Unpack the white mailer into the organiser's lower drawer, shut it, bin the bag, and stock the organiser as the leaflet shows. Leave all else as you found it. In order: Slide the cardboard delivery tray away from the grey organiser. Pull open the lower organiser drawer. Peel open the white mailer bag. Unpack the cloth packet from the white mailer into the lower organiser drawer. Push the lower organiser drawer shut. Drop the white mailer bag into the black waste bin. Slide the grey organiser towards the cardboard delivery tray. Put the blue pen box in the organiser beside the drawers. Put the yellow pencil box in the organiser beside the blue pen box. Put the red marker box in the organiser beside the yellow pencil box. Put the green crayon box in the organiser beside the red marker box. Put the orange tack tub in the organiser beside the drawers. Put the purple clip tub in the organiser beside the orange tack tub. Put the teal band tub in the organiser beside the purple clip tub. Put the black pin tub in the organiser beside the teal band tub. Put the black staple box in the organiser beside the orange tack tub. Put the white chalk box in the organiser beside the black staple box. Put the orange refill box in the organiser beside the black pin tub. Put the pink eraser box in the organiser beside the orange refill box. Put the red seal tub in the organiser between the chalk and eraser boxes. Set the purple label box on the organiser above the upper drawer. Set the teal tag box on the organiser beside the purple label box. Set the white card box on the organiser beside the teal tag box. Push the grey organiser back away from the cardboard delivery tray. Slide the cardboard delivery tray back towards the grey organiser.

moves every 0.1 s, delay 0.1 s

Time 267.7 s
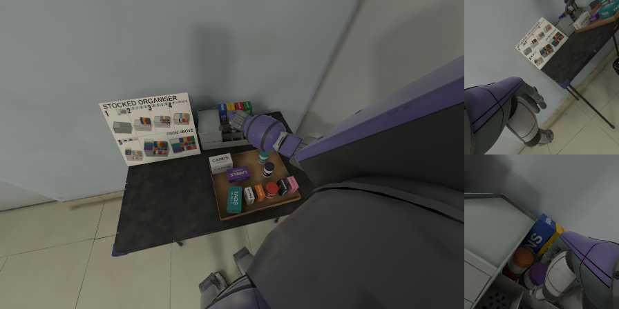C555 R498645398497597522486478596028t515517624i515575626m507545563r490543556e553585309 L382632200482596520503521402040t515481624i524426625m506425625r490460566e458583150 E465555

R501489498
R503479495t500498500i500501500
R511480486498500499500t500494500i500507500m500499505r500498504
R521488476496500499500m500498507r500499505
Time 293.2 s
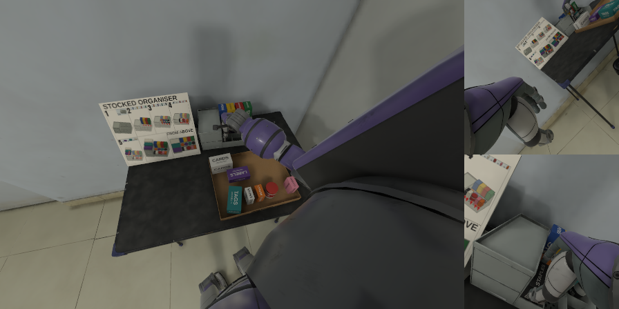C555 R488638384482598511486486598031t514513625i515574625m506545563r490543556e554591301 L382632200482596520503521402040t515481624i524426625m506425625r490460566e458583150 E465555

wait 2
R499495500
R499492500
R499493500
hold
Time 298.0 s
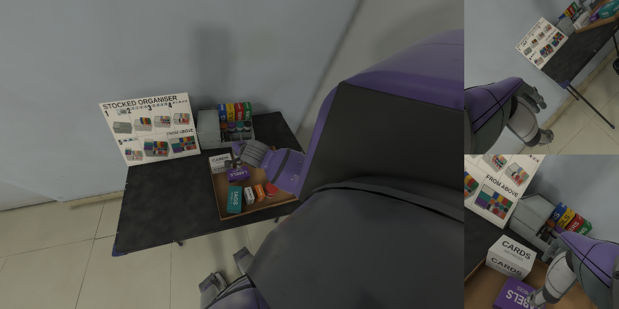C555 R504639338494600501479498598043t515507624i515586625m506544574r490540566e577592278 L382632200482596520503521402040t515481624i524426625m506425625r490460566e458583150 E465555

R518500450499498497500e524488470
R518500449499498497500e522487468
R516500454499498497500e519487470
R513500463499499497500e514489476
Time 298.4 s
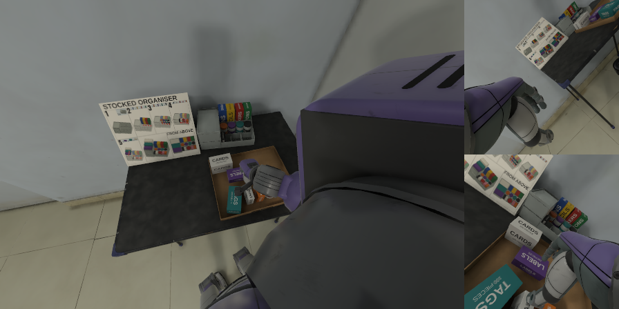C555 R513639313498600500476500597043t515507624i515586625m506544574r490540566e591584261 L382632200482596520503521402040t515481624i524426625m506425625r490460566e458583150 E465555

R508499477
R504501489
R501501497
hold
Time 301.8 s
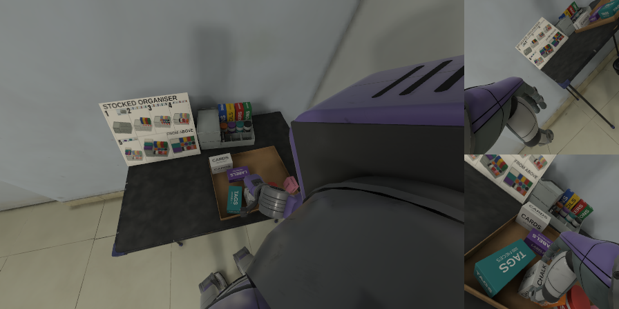C555 R515647308500600500475500597030t515514624i515576625m506544568r490541560e591584256 L382632200482596520503521402040t515481624i524426625m506425625r490460566e458583150 E465555

R495464517
R492464530502501500500
R490474541502502500500m500501497r500501498
R488485547502503500500
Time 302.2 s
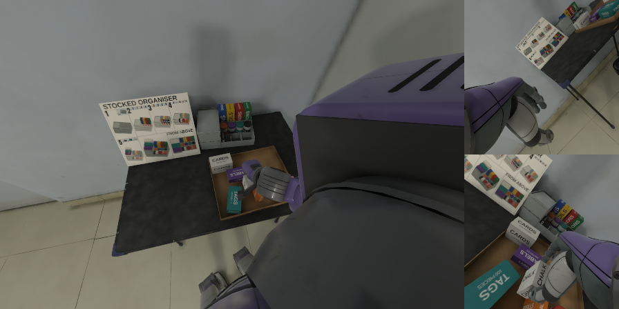C555 R512632320500600502477498597030t515514624i515576625m506544565r490542557e589585267 L382632200482596520503521402040t515481624i524426625m506425625r490460566e458583150 E465555

R487492549503503500500
R487496551503502501500e479509532
R488498552503502501500e479506532
R488498552503503501500e477505530
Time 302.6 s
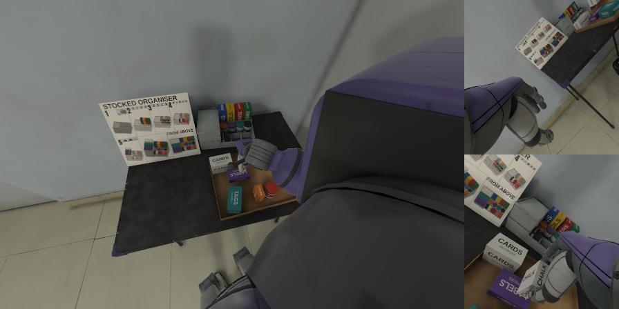C555 R508630339500600505480495598031t515514624i515576625m506545563r490542556e582589277 L382632200482596520503521402040t515481624i524426625m506425625r490460566e458583150 E465555

R487498550503503501500e475504528
R487499551503503500500
R487499551503502500500
R487500549503502501500
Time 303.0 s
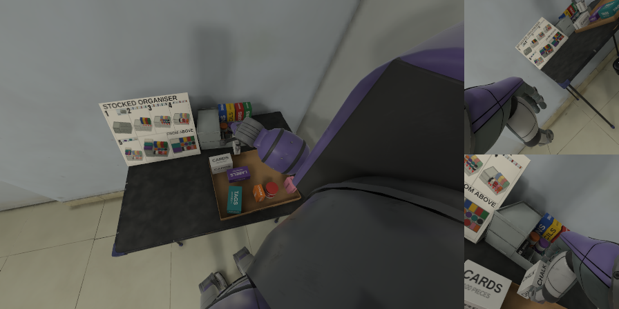C555 R501629364499600509484491598031t515514624i515576625m506545563r490542556e568591293 L382632200482596520503521402040t515481624i524426625m506425625r490460566e458583150 E465555

R488505548504503501500
R489510546
R492515533502501500500
R495517518502501500500
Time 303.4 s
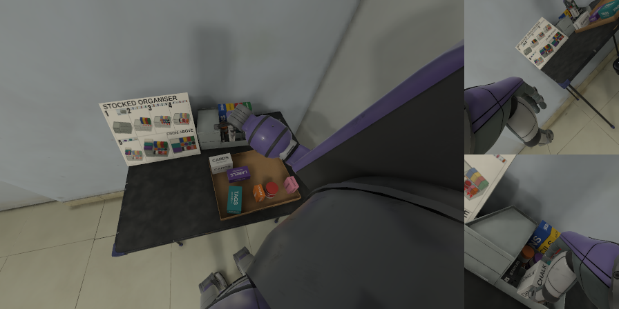C555 R497632382499599512487488598031t515514624i515576625m506545563r490542556e558590300 L382632200482596520503521402040t515481624i524426625m506425625r490460566e458583150 E465555

R498512506
hold
hold
hold
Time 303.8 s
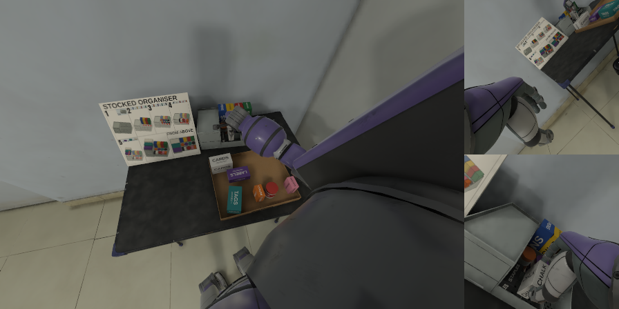C555 R496636385499599514488486598031t515514624i515576625m506545563r490542556e554591301 L382632200482596520503521402040t515481624i524426625m506425625r490460566e458583150 E465555

R499500499
R497501499
R495501500
R494501500501500501500
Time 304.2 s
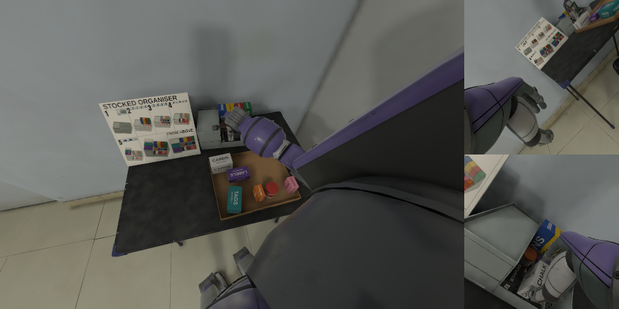C555 R495636384499599514488486598031t515514624i515576625m506545563r490542556e554591301 L382632200482596520503521402040t515481624i524426625m506425625r490460566e458583150 E465555

R494501500
R495501499
R496501499500501500500
R498504499
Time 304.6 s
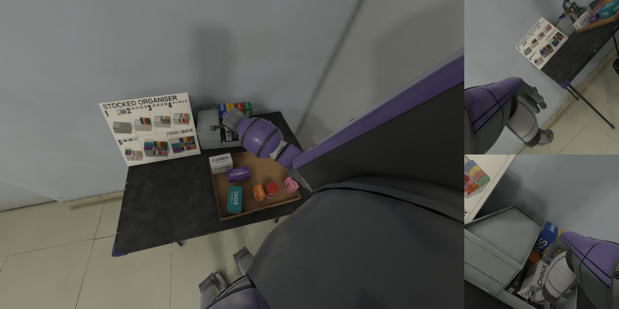C555 R492637384498599515488485598031t515514624i515576625m506545563r490542556e551592301 L382632200482596520503521402040t515481624i524426625m506425625r490460566e458583150 E465555

R500506499t501509500r500501500
R501505498
R500504498
R500504500499500500500
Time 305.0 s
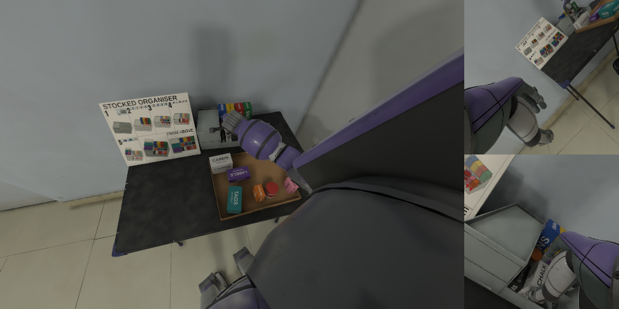C555 R492639384498599514489485598031t515514625i515576625m506545563r490543556e551592300 L382632200482596520503521402040t515481624i524426625m506425625r490460566e458583150 E465555

R500504502498500500500
hold
hold
hold
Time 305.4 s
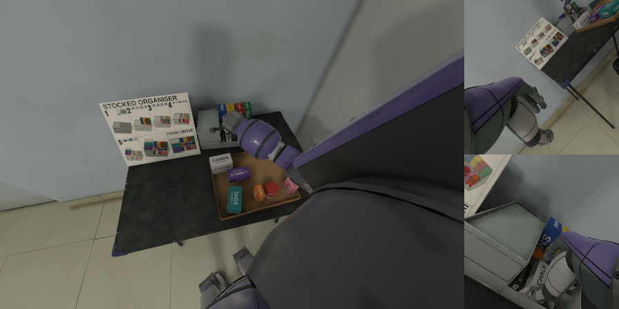C555 R492640384498599513489487599031t515514625i515576625m506545563r490543556e550592301 L382632200482596520503521402040t515481624i524426625m506425625r490460566e458583150 E465555

R499506501498500499500
R499512503496500499500
R499515504495500500500
R500515503496500500500
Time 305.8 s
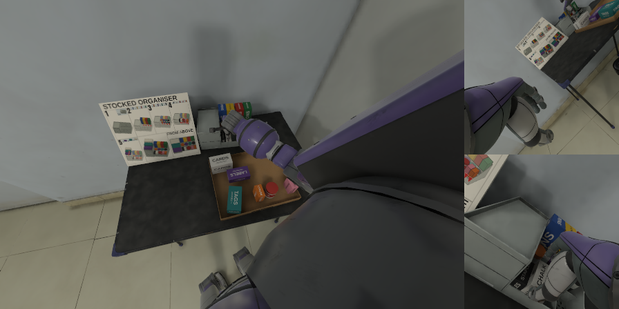C555 R492644385499600509489491599031t515514625i515576625m506545563r490543556e549591302 L382632200482596520503521402040t515481624i524426625m506425625r490460566e458583150 E465555

R500512502
R500508501499500500500t501507499i500493499
R500505500499500500500t500502500i500498500
R500501499t500499500i500501500
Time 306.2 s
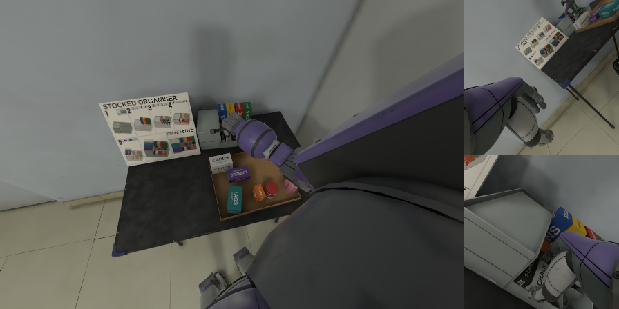C555 R492648386499600506489494599031t515514625i515576625m506545563r490543556e546591303 L382632200482596520503521402040t515481624i524426625m506425625r490460566e458583150 E465555

R500501498t500499500i500501500
Rt500498500i500502500
Rt500497500i500502500
Rt500496500i500503500
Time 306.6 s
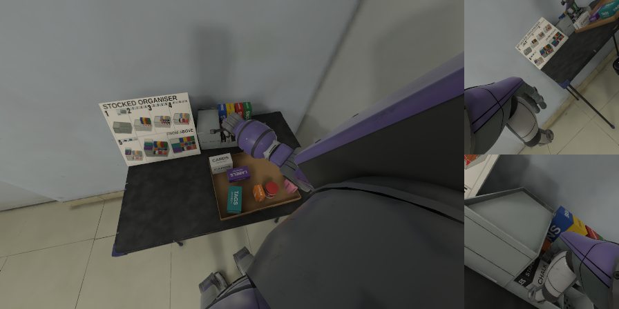C555 R492648385499600505489495599035t515512625i515579626m506545563r490543556e546591303 L382632200482596520503521402040t515481624i524426625m506425625r490460566e458583150 E465555

Rt500498500i501502500
Ri501502500
hold
Ri500501500
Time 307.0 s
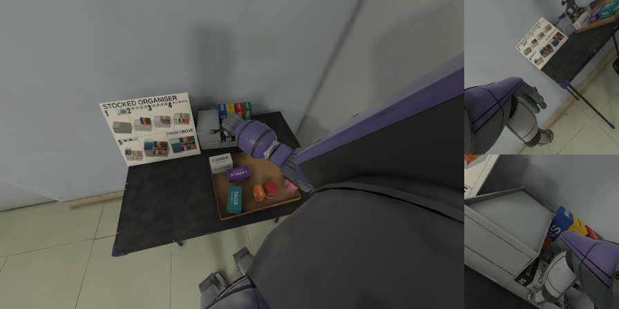C555 R492649385499600505489495599038t515510625i516581626m506545563r490543556e546591303 L382632200482596520503521402040t515481624i524426625m506425625r490460566e458583150 E465555

R500493500i499500500e504497504
R500483500t500499500i500501500m500500501
R503478494t500497500i500505500m500499505r500498504
R507482485499499500500m500500506r500497506
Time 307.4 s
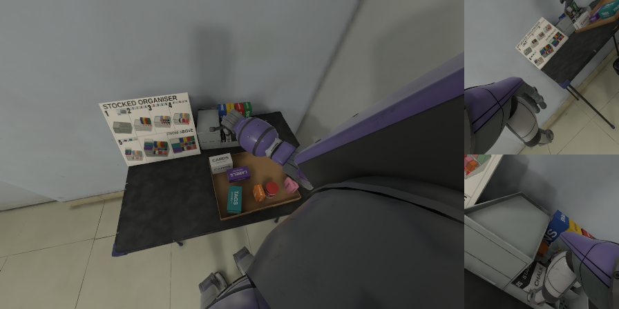C555 R492644385499600506489494599038t515510625i515582626m506545563r490543556e548590304 L382632200482596520503521402040t515481624i524426625m506425625r490460566e458583150 E465555

R513489472499498500500m500500506r500498507
R518496460499498500500m500500506r500499506
R522499452499498499500m500499505r500500504
R523500450499497499500
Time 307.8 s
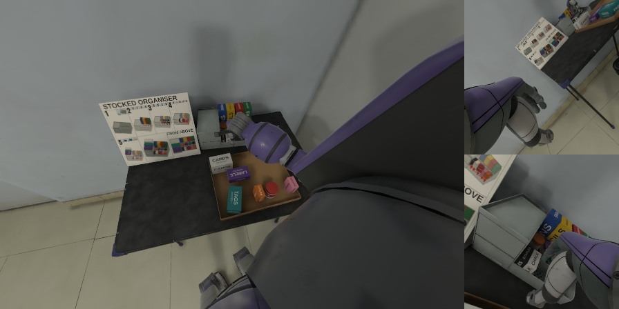C555 R500640368499600505486495599043t515507625i515586626m506544572r490540565e563592294 L382632200482596520503521402040t515481624i524426625m506425625r490460566e458583150 E465555

R523500450498497500500m500500502r500500501
R523500449498498500500r500500501e538492470
R522500450499498500500e537489470
R522501449499497500500
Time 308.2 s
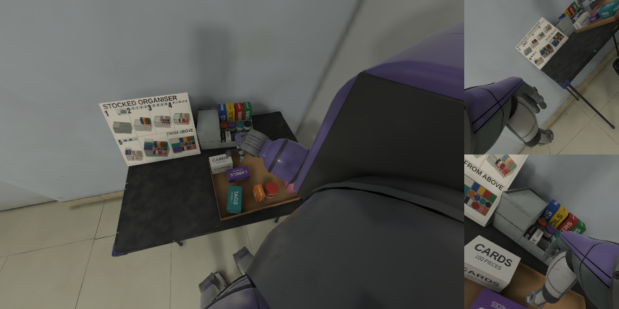C555 R509639347499600503482496598043t515507625i515586626m506544574r490540566e579590281 L382632200482596520503521402040t515481624i524426625m506425625r490460566e458583150 E465555

R523501449498497500500
R522499451498498500500
R522500451499498499500
R522500450499497499500e528476467
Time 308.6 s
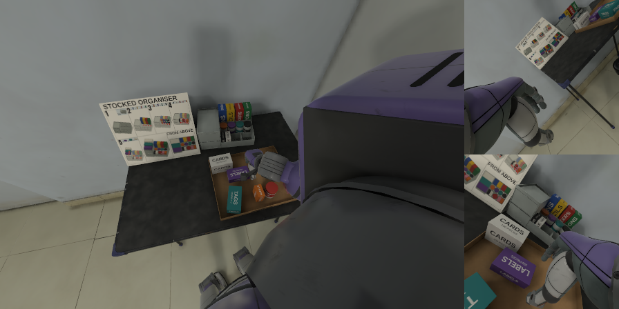C555 R518639328499600502479498598043t515507625i515586626m506544574r490540566e589585270 L382632200482596520503521402040t515481624i524426625m506425625r490460566e458583150 E465555

R519500459499498500500
R515500468499498500500
R509501480499499500500
hold
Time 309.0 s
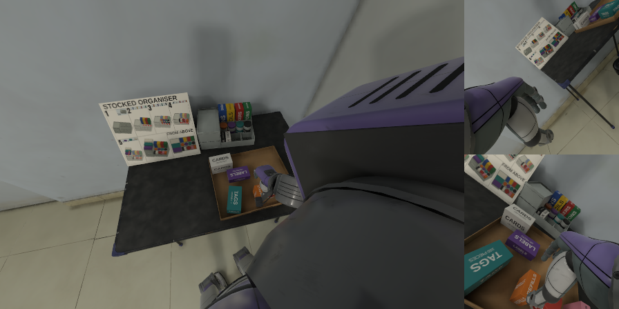C555 R526639311499600501475499597043t515507625i515586626m506544574r490540566e599575257 L382632200482596520503521402040t515481624i524426625m506425625r490460566e458583150 E465555

R500500500
hold
R500500500
R500507500
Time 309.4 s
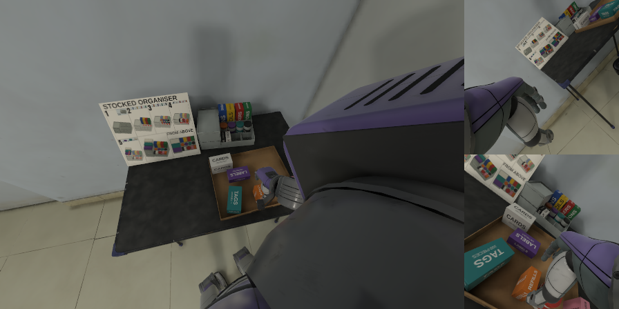C555 R526639310499600500476499597043t515507625i515586626m506544574r490540566e600574255 L382632200482596520503521402040t515481624i524426625m506425625r490460566e458583150 E465555

R500516499499499499500
R500521500
R500520500500499500500
R500514500
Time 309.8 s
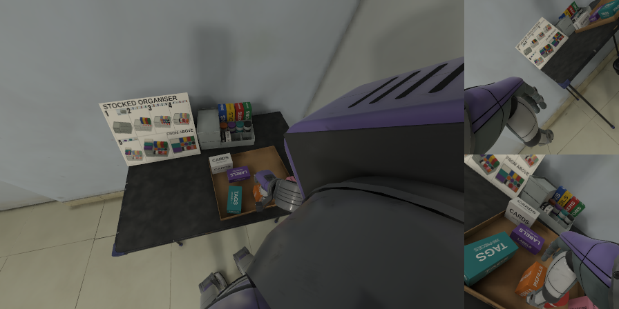C555 R526647310500600500474500597043t515507625i515586626m506544574r490540566e598577254 L382632200482596520503521402040t515481624i524426625m506425625r490460566e458583150 E465555

hold
hold
Rt500499500
Rt500503500i500495500
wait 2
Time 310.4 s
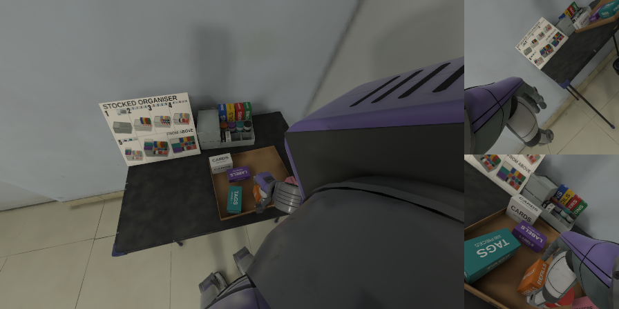C555 R526648310500600500474500597043t515507625i515586626m506544574r490540566e597577254 L382632200482596520503521402040t515481624i524426625m506425625r490460566e458583150 E465555

Rt500503500i500495500
Rt500503500i500495500
Rt500503500i500495500
Rt500503500i500495500
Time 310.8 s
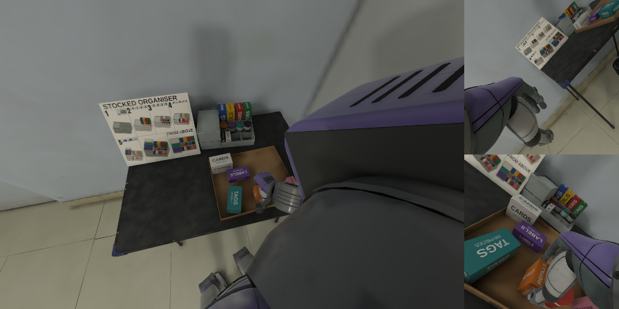C555 R526648310500600500474500597034t515511625i515578626m506544574r490540566e597577254 L382632200482596520503521402040t515481624i524426625m506425625r490460566e458583150 E465555

Rt500504500i500495500
Rt500499500i499500500
Rt500503499i500496499r500500499
Rt501508499i501492498m500500497r500500497
